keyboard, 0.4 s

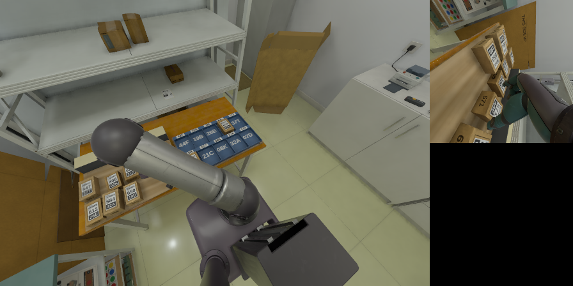R -364 756 324, -27 79 55, -90 0 -45, 63, tips 15 -6 125, 15 100 126, 7 43 74, -10 40 66, -22 39 60. Base. Camera 1619, 0 83 56, 100 0 0

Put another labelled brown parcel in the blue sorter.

> a74 s63
